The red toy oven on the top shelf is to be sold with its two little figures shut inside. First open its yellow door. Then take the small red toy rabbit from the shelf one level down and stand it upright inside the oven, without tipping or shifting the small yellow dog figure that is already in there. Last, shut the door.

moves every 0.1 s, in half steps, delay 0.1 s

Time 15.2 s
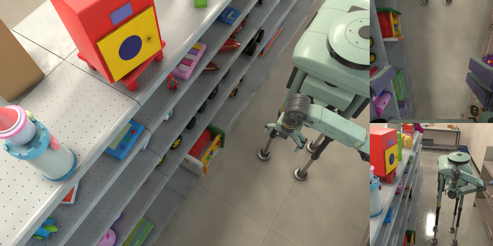C561 R575768375500600500583500445120e652751357

hold
R500496500
R500482500e500482500
R500466500e500464500
R500452500e500452500
R500444500e498450502
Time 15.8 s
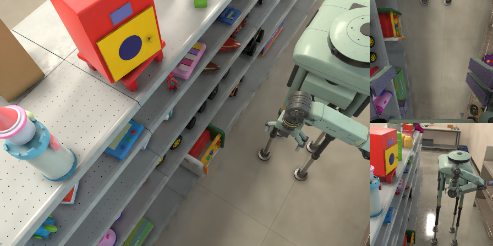C561 R575763375500600500583500445120e651748357

R500446500e496452502
R500454500e498456500
R500458500e500456500
R500458500e500456500
R500468500e502462498
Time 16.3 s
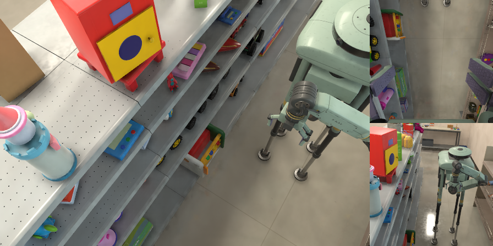C561 R575750375500600500583500445120e651735357

R500482500e504474496
hold
hold
R500500500
hold
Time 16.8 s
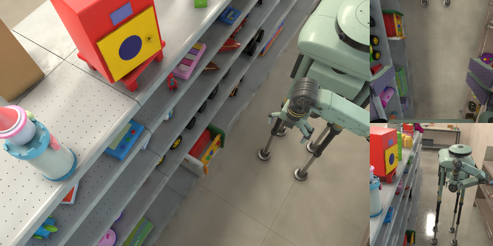C561 R575747375500600500583500445120e652730357

hold
R490496504506496504500
R476490510514492510500
R460480516522488512500
R448472520526482514500
R438462524530480512500e458502488
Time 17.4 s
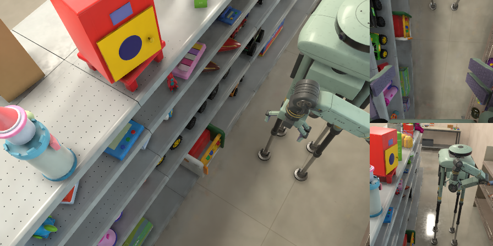C561 R569744377493599511586511451120e648730356

R436456524532478510500e436516474
R434454522534480508500e426522470
R434454522534480506500e436514480
R432452524534478506500e438514484
R432452524534478508500e442514486
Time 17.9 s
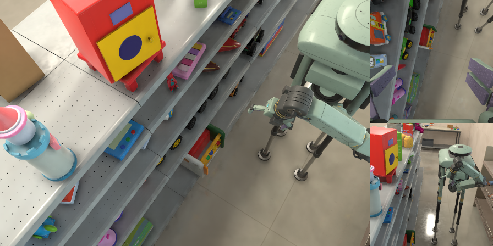C561 R552733383482591536592529474120e632733350

R432452524534480508500e446514490
R434452522534480506500e442518490
R432450524534478506500e444516494
R430448522536478506500e446516496
R432450522534480506500e446518496
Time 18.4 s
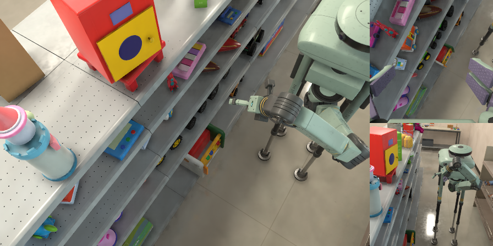C561 R534720389468576557593537502120e617737348

R432448522534480506500e450516498
R432450522534480504500e450518500
R432448522536478504500e452522500
R430448522536478504500
R430448520536480504500
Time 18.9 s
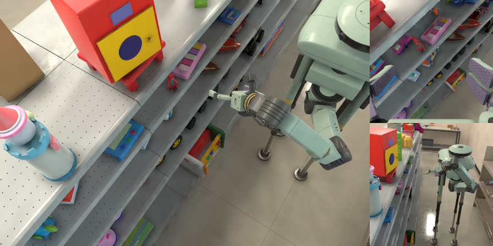C561 R516706394454554570589535531120e603740349

R432448522534480504500
R430444522536478504500
R430446520534478504500
R430446520536480506500
R430446520536480506500
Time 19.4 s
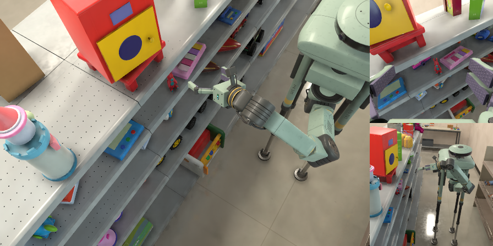C561 R498693399440531574580523555120e596740352

R430446518536478504500
R432446518534480504500e470498516
R432446520534480504500e464502518
R440456516530482504500e470504514
R454466512524486502500e482496512
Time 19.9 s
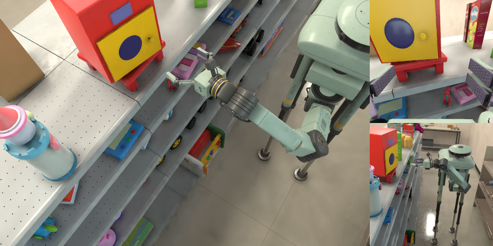C561 R482680404429509570570507571120e589739355

R476480506514492502500e494496506
R492492502e500498502
hold
hold
R496498504500500500460
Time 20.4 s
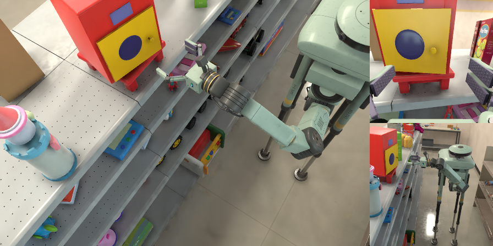C561 R476675405424500566566500576120e586739357

R492498508500500500460
R484498516500500500460
R478496522500500502460
R470494530500502502460e464502524
R466494534500502500460e454502532
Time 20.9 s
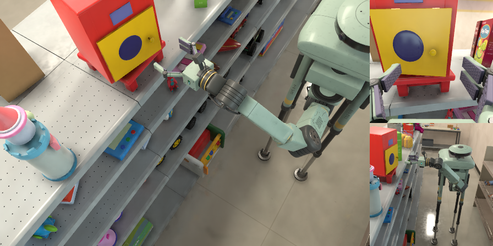C561 R473675408425500566566500575100e583738360

R464494534500502500460e458500534
R468494530500502500460
R472496526500500500460
R474498524500500500465
R478500520
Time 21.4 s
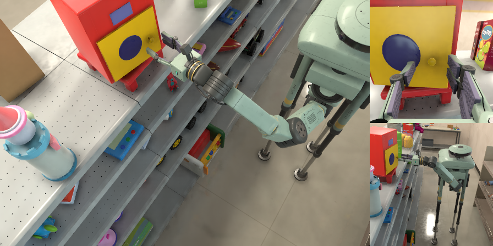C561 R463673417426500567567500574050e572737369

R484500514
R490498510
R494498506
hold
hold
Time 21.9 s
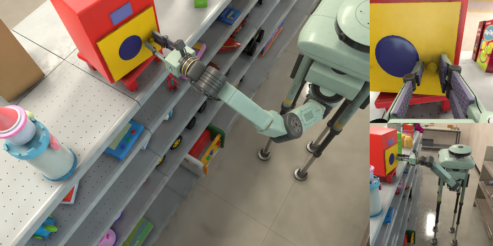C561 R460673420426500567567500574028e570736372

R500500500500500500485
hold
hold
hold
hold
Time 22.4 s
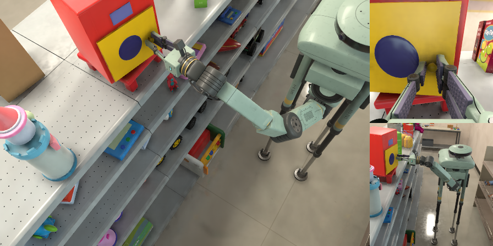C561 R460673420426500567567500574016e570736372

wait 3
R500500496
R502502492500502500500
R506502484500506500500
R510502478500510500500
R514502468500514500500
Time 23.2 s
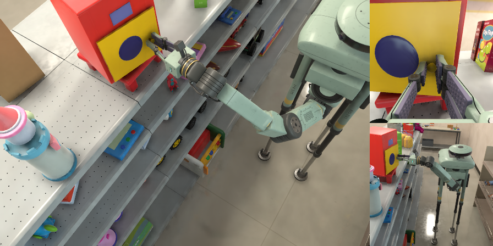C561 R461673418428500570570500572016e569737372

R516502460500516500500
R516502458500516500500
R514502462500514500540
R510502470500510500540
R508500478500506500540
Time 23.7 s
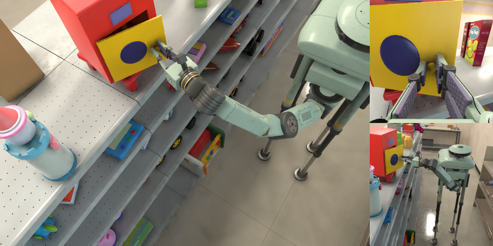C561 R466673409438500579579500562019e566736375

R508498488500504500540
R508500494498502500540
R508500498500500500540
R510500500500498500540
R510500500500496500540
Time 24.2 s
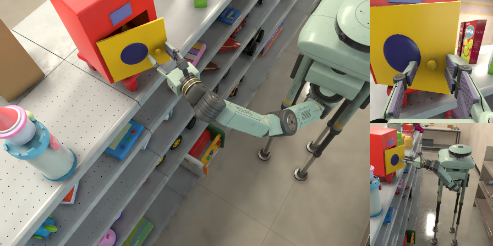C561 R468673406440500580580500560061e567737374

R508500504500494500540
R500500508500490500540
R494500514500486500537
R484500520500480500500
R476500524500472500500
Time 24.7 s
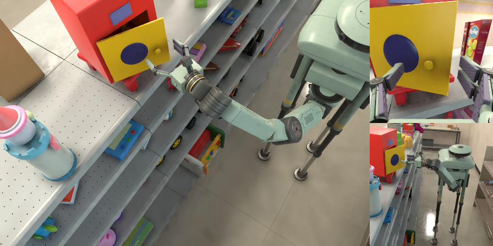C561 R468673408433500574574500567105e572738368

R472500518500466500500e526490482
R474500508500464500500e528488486
R480500492500464500500e526486488
R486502478500466500500e532486486
R498498462500470502500e532490482
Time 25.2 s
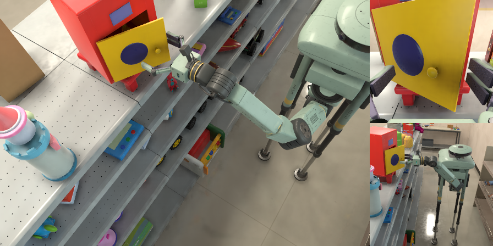C561 R461673410414500551551500586120e579735364

R508500448500476500500e530498480
R514500432500480500500e520514476
R519500422500484500500e510528474
R517500414500488500500e504532476
R513500414500488500500e508520482
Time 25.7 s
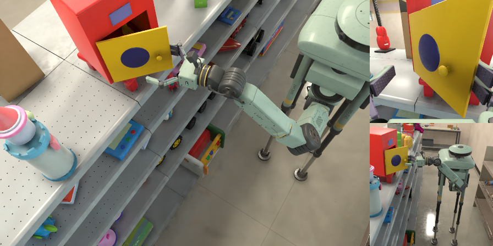C561 R465673394406500534534501594120e584739358

R507500410500488500500
R503498414500488500500
R495500414500488500500
R487500414500486500500
R477500416500486500500
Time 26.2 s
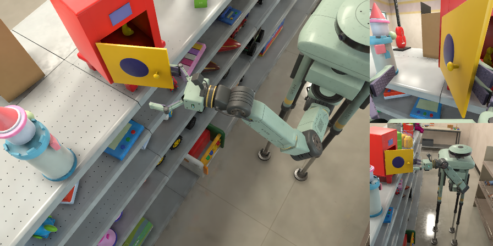C561 R465673371403500524524501597120e585740356

R471500420500486500500
R466500426500484500500
R464500434500484500500
R466498446500486500500
R470500460500488500500
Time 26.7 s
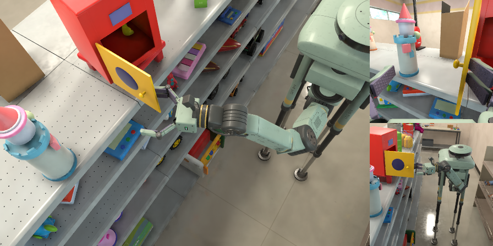C561 R457673352401500512512501599120e579737363

R480500474
R488498484500494500500
R494498492
hold
hold
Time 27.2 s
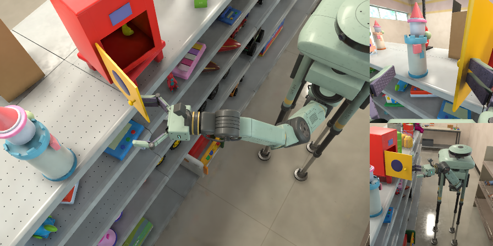C561 R454673347400500507507501600120e576735367

R500500498
hold
hold
R508504500
R518510500
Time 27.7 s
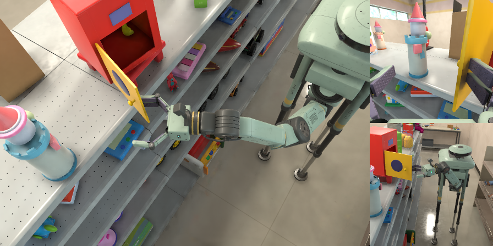C561 R454673347400500506506500600120e577736366

R536520502
R550530510502502502500
R556544524502504500500
R552552540500508500500
R542560562500514498500e550548452
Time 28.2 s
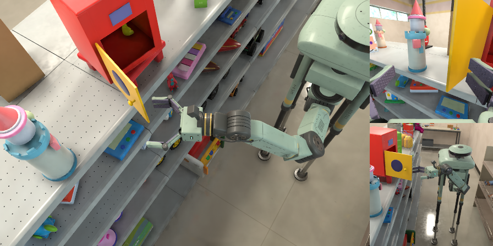C561 R464681350400499507507500600120e593744351

R533566578500516498500e540552460
R527568586500518498500
R525570590500518498500
R525570592500518498500
R523572594498518498460
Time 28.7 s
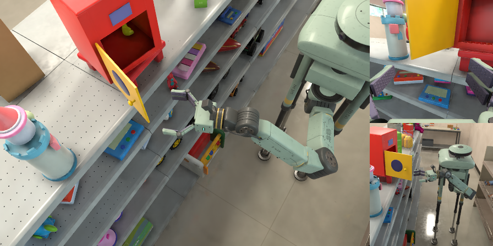C561 R472696368402500519519500598120e600754344

R523570590498518498500
R523570592500518498500
R523570590500518498500
R525570592500518498500
R525572592498518498500
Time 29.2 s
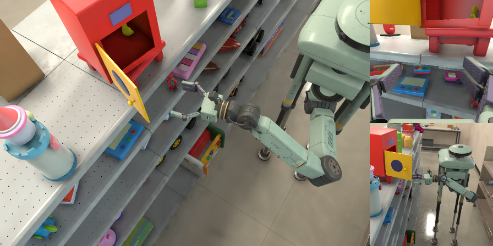C561 R478714392406501533533500594102e605762340

R525568590498518498500
R525570592498518498500
R523568588500518498500
R521572588500518498500
R517572582500516498500
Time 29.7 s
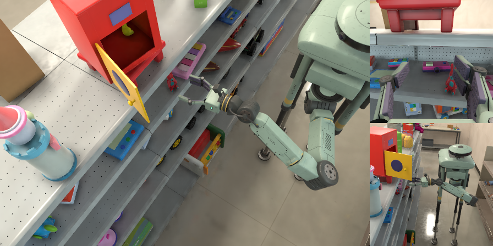C561 R485734418412503548548500588080e603773339

R508572570498512498500
R500574556498508498500
R490570540500506500500
R484560524
R484544514
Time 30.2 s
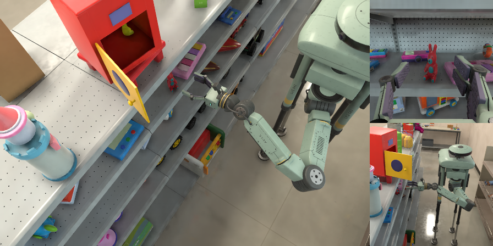C561 R485752433417503555555500583080e595786340

R490528508
R496514504
R498504500
hold
hold
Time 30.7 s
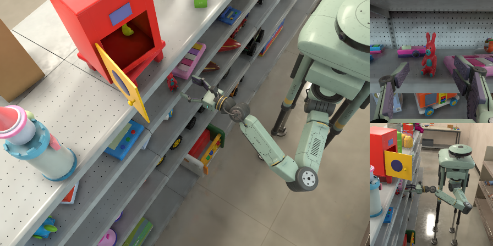C561 R483757434417503555555500583080e594790341

hold
hold
R494502502500500500491
R488504506
R476508512498500498500
R468510518498500498484e470492512
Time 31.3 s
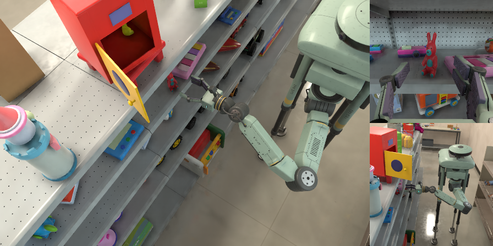C561 R482758435417503555555500583074e591790342

R460512524
R456512526500500498500
R456510526
R460506526
R464504524
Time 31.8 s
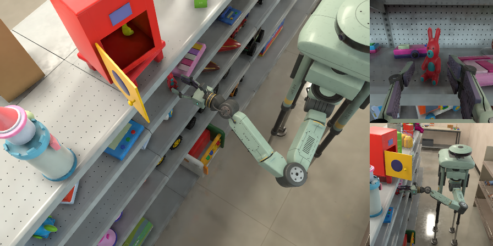C561 R471761441417505555555500583061e580790348

R466502522e468494520
R470502520e472494518
R476500518
R484502510
R490500506
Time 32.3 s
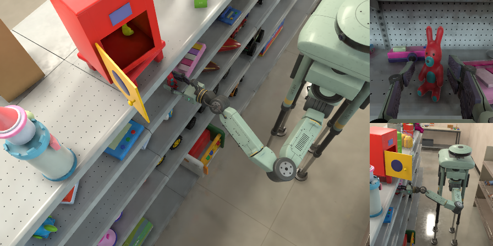C561 R463761446417505555555500583061e573789352

hold
R498502502
hold
R500500500500500500460
R500500500500500500460
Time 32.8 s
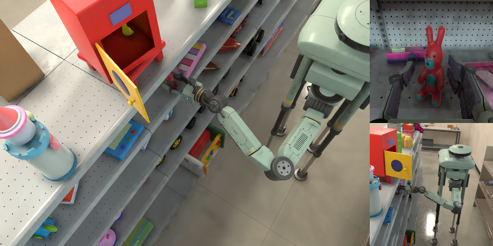C561 R462761447417505555555500583061e573789352

R500500500500500500460
R500500500500500500460
R500500500500500500460
R500500500500500500461
hold
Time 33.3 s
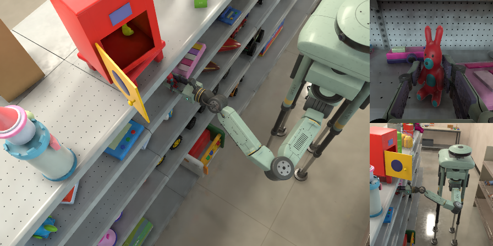C561 R462761447417505555555500583038e573789352

hold
hold
hold
R500496500
R502492498
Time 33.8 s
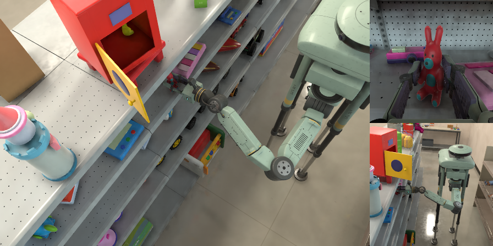C561 R462761447417505555555500583037e573789352

R514484490
R528478480
R548476468
R562476458e564478460
R572476448
